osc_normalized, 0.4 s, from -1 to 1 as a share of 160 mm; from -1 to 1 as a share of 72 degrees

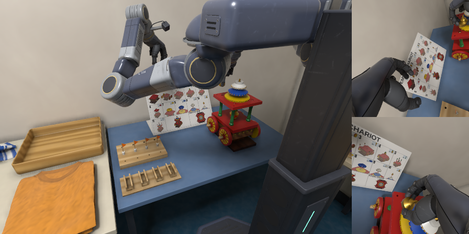R 445 -86 296, 0 1 -100, 92 -39 0, 24, tips 15 26 124, 24 64 125, 7 65 126, -10 42 56, -22 42 51. L 513 220 404, 0 0 -100, -71 71 0, 54, tips 15 -12 125, 24 -81 126, 6 -81 126, -10 -40 66, -22 -39 60. Base. Camera -343 458 625, 82 -30 -49, -35 -94 -2

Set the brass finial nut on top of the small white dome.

[-0.146, -0.357, 0.351, -0.001, -0.001, 0.220, 0.81, 0.000, 0.000, 0.000, 0.000, 0.000, 0.000, 0.000, 0.000, 0.000, 0.000, 0.000, 0.000, 0.000, 0.000, 0.000, -0.001, -0.002, 0.000, 0.000, 0.000, 0.000, -0.12, 0.000, 0.000, 0.000, 0.000, 0.000, 0.000, 0.000, 0.000, 0.000, 0.000, 0.000, 0.000, 0.000, 0.000, 0.000, 0.000, 0.000, 0.000]
